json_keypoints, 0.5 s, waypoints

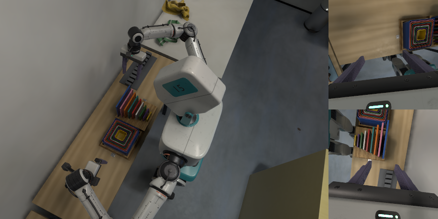R 456 -201 1112, 0 25 -97, 100 -3 -1, 76. L 345 365 1088, 0 -21 -98, 0 -98 21, 128. Base. Camera 94 427 2172, 9 -43 -90, -91 -39 10
{"right": {"points": [455.7, -231.7, 1227.6, 407.8, -199.8, 1111.8, 504.0, -202.4, 1111.3]}, "left": {"points": [344.8, 390.8, 1205.0, 344.9, 293.3, 1103.3, 344.8, 437.6, 1072.1]}, "base": [0.0, 0.0, 0.000]}

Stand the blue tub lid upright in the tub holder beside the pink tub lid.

{"right": {"points": [456.7, -233.1, 1229.2, 381.9, -201.3, 1114.0, 529.9, -205.3, 1112.0]}, "left": {"points": [344.8, 390.7, 1204.8, 345.0, 293.4, 1102.9, 344.8, 437.8, 1072.0]}}
